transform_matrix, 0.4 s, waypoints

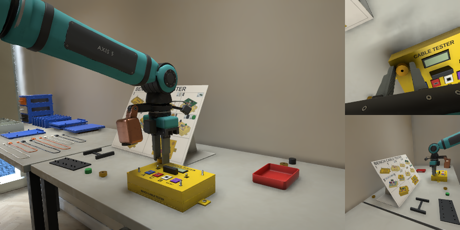R 567 87 67, 0 0 -100, 0 -100 0, 31. Camera 160 -493 281, 61 78 -13, 79 -62 -3
matrix: 1.000 -0.001 0.001 0.567 -0.001 -1.000 0.001 0.087 0.001 -0.001 -1.000 0.067; gripper: 0.031

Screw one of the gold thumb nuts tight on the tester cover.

matrix: 0.967 -0.256 0.000 0.567 -0.256 -0.967 0.000 0.087 0.000 0.000 -1.000 0.066; gripper: 0.019
